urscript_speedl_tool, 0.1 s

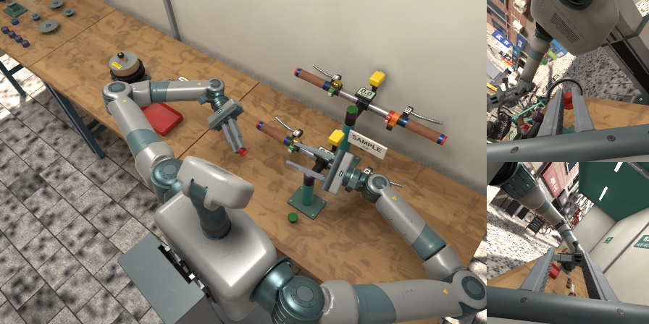R 68 958 688, -88 -12 46, 44 -53 72, 50. L -111 1033 780, 34 18 -93, -78 61 -17, 15. Base. Camera 1279, -8 82 57, 100 9 0

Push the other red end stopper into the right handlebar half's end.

speedl(in_tool([0.000, 0.000, 0.000, 0.00, 0.00, 0.00]), a=5) # right
rq_move(155) # right
speedl(in_tool([0.015, -0.203, 0.116, 0.20, 0.20, 0.55]), a=5) # left
rq_move(255) # left
set_base([0.000, 0.000, 0.00])
